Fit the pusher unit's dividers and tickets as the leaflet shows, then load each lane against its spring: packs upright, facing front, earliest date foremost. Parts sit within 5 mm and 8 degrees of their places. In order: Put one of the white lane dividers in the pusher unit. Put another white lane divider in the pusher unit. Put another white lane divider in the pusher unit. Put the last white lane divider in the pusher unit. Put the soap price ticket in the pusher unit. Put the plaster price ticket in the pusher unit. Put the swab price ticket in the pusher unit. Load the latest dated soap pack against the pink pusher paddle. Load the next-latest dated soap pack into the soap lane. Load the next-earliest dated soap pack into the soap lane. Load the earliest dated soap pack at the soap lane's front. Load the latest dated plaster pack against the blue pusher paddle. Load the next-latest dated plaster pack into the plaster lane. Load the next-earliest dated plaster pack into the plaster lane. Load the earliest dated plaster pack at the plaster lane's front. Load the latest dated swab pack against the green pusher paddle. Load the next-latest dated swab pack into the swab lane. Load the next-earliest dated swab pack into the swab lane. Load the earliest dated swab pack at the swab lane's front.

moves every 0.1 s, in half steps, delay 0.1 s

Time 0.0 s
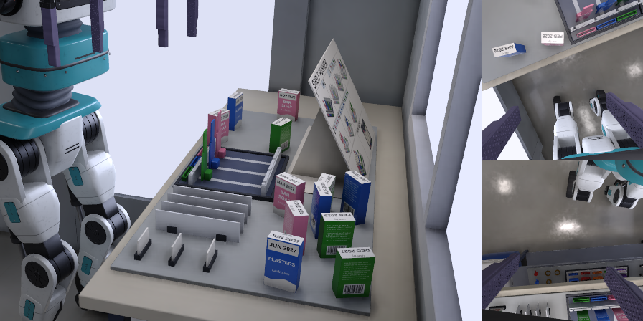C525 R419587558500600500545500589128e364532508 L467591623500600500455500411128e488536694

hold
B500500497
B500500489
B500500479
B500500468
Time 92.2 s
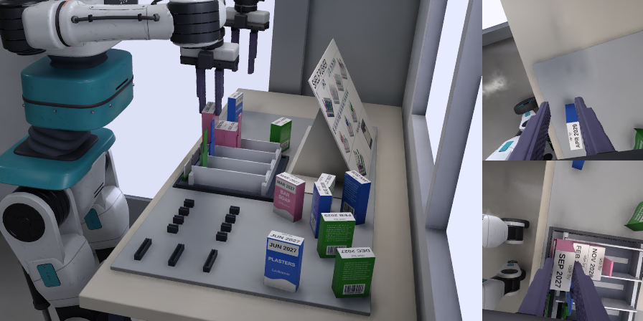C525 R492625584503599514597500477028e485552500 L511620660500600499593499462037e452559706

R534510485498502499500
R516518496494502500500
R506524506487500500500
R505526512483500501500
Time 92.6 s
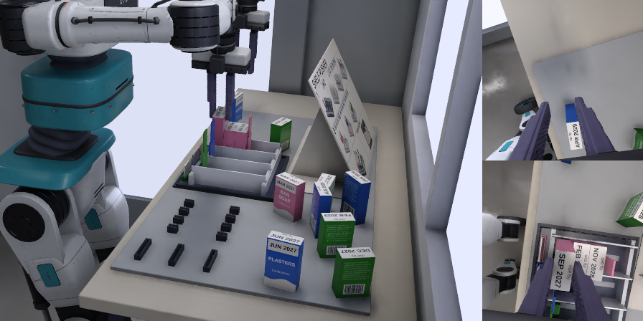C525 R497627582502599511597501477028e485554499 L511620660500600500593499462037e452559706

R501520511483500501500
R497514510487500500500
R498508506492500500500
hold
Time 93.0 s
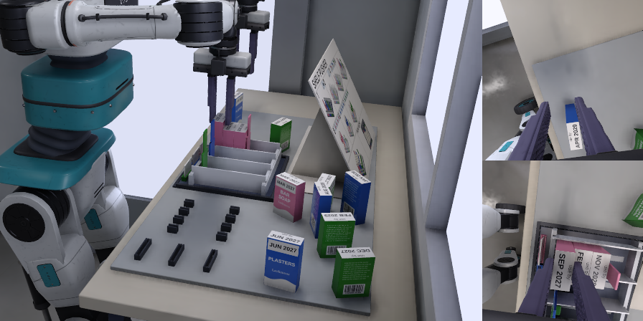C525 R497631585500600500597500477028e486554510 L511620660500600500593499462037e452559706

hold
hold
R502500501501500498510
hold
hold
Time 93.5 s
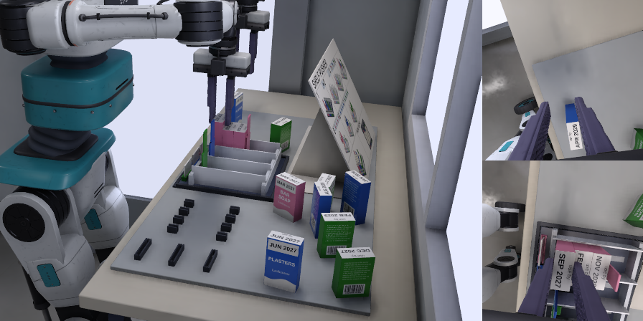C525 R497632585501600500597499477028e486554511 L511620660500600499593499462037e452559706

hold
hold
R498500499
R498486499
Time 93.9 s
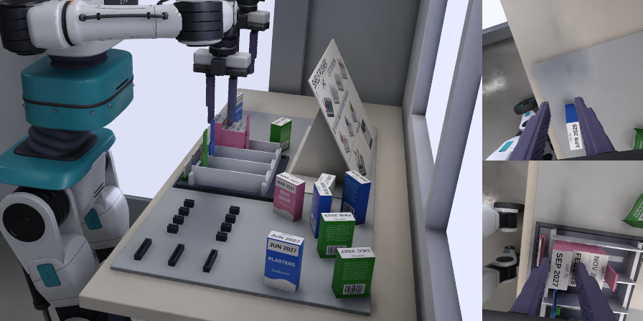C525 R497632585501600500597499477038e486554511 L511620660500600499593500462037e452559706

R500460500
R486456504499500502500
R460474509
R457494510
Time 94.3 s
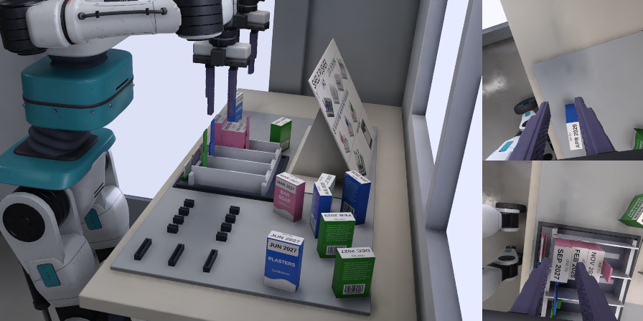C525 R496625585501600500597499477038e486551511 L511620660500600499593500462037e452559706

R477510506
R496526501
R500538500
R500536500
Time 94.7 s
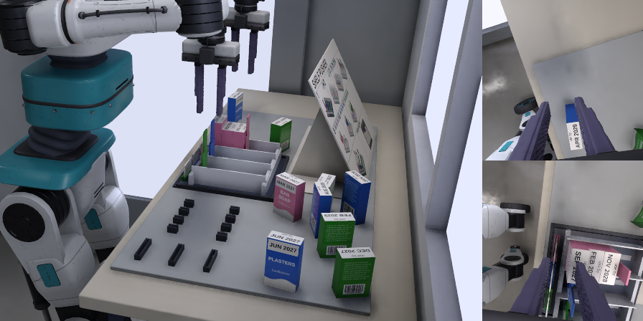C525 R490627586500600499597499477038e486551512 L511620660500600499593499462037e452559706

R500524500
R500514500
hold
hold
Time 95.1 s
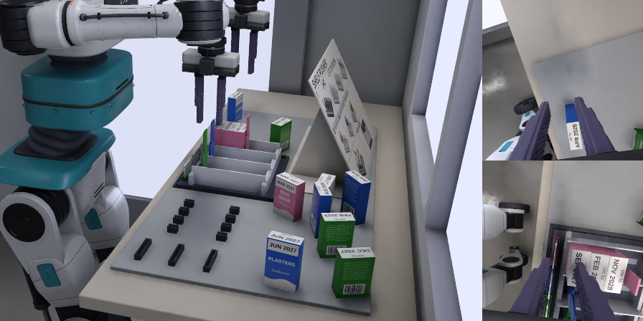C525 R490632586500600499597500477037e486554512 L511620660500600499593499462037e452559706

R504470495502498501500
R508440486502494501504
R526428462500484500500
R543434434500474500500
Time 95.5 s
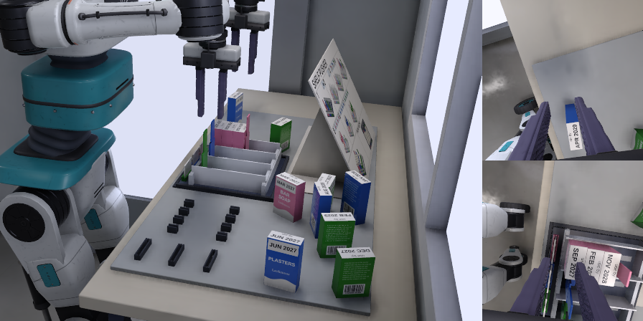C525 R491626585500600500598500479038e486551510 L511621660500600499593500462037e452559706

R558458413499464502500
R566484401499458502500
R569498398500456500500
R569500396498456499500
